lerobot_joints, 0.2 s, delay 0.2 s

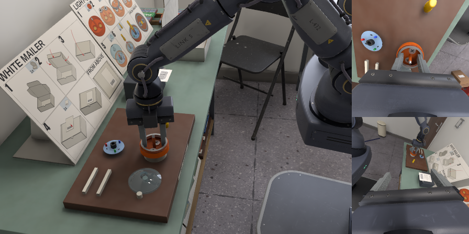R joints 6 18 3 98 45 74 43, 447 -88 317, 0 90 -43, 89 20 40, 110. L joints 15 36 -14 84 -13 53 97, 491 420 72, 0 0 -100, -90 -43 0, 37. Torso joints 496. Base. Camera 149 1024 670, 33 -72 -61, -92 -38 -5
{"right_j1.pos": 6.4, "right_j2.pos": 17.9, "right_j3.pos": 3.3, "right_j4.pos": 97.6, "right_j5.pos": 45.4, "right_j6.pos": 74.0, "right_j7.pos": 43.1, "right_grip.pos": 100, "left_j1.pos": 14.8, "left_j2.pos": 36.4, "left_j3.pos": -13.7, "left_j4.pos": 83.7, "left_j5.pos": -12.5, "left_j6.pos": 52.7, "left_j7.pos": 97.1, "left_grip.pos": 34, "t1.pos": 496.4, "forward.pos": 0.0, "left.pos": 0.0, "turn_left.pos": 0.0}

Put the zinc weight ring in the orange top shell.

{"right_j1.pos": 6.4, "right_j2.pos": 17.9, "right_j3.pos": 3.3, "right_j4.pos": 97.6, "right_j5.pos": 45.4, "right_j6.pos": 74.0, "right_j7.pos": 43.1, "right_grip.pos": 100, "left_j1.pos": 15.1, "left_j2.pos": 37.2, "left_j3.pos": -13.7, "left_j4.pos": 84.1, "left_j5.pos": -12.4, "left_j6.pos": 51.4, "left_j7.pos": 97.0, "left_grip.pos": 37, "t1.pos": 496.4, "forward.pos": 0.1, "left.pos": 0.0, "turn_left.pos": 0.0}
